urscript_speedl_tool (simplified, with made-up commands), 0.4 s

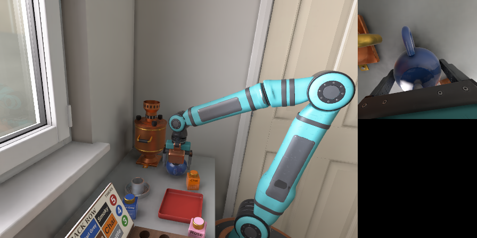R 31 517 897, 0 100 1, 100 0 -8, 105. Camera 558, 2 30 95, 100 -8 0

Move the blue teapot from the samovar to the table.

speedl(in_tool([0.001, 0.001, 0.008, 0.00, 0.00, 0.00]), a=5)
rq_move(34)
